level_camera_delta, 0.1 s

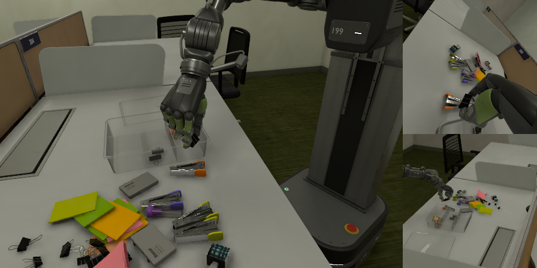R -32 295 513, 0 100 6, -43 6 -90, 18, tips 17 29 113, 17 76 113, 7 50 62, -12 48 57, -26 45 52. Camera 381, -2 49 87, 100 3 0

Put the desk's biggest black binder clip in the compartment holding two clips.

R482498514502480503485t501512497i501491500m500500500r500500499l500500500
